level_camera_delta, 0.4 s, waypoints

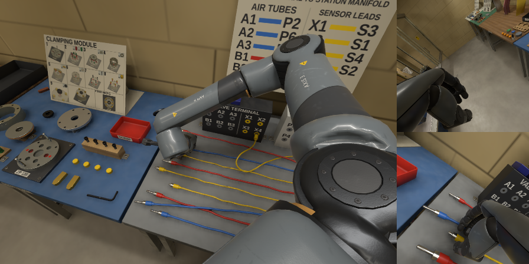R -60 591 425, -7 100 4, 35 -1 94, 22, tips 17 28 123, 25 66 125, 6 66 125, -13 40 66. L -542 102 -218, -1 100 0, 99 1 -14, 22, tips 16 -28 124, 25 -66 124, 6 -66 124, -13 -40 66. Base. Head -35 48. Camera 612, 0 74 67, 100 0 0

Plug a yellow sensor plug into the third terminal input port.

R500510500500500500501t500500500i500500500m500501500r500500500 L500500500500500500501t500500500i500500500m500500500r500500499 B500500500
